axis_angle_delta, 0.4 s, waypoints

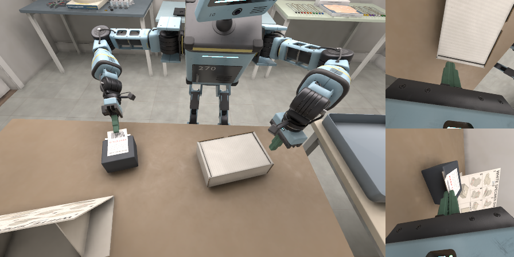R 523 -434 89, 88 26 -41, 39 12 91, 1. L 616 173 140, -1 -9 -100, -96 -27 4, 0. Base. Camera 999 -125 667, -65 1 -76, -2 100 3

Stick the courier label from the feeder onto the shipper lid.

right position: 0.4 0.1 1.7; rotation: -0.13 0.99 -0.10 0.9; gripper: 0.0
left position: 0.0 0.0 0.0
base: 0.0 0.0 0.0
